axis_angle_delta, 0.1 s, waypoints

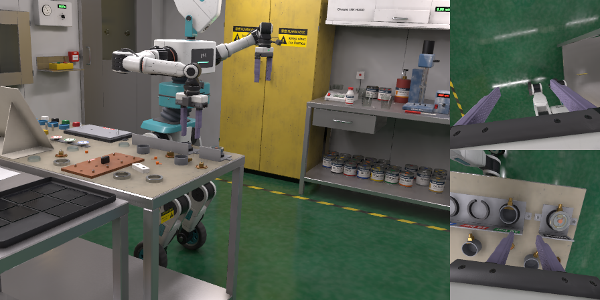R 392 -454 92, -1 1 -100, 100 0 -1, 56. L 382 219 272, 0 0 -100, 0 -100 0, 128. Base. Camera 1421 -1969 512, -48 84 -25, 86 50 5

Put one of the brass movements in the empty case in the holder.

right position: 4.0 -3.4 0.0; rotation: -0.06 -0.14 0.99 7.6; gripper: 2.8
left position: 0.0 0.0 0.0
base: 0.0 0.0 0.0
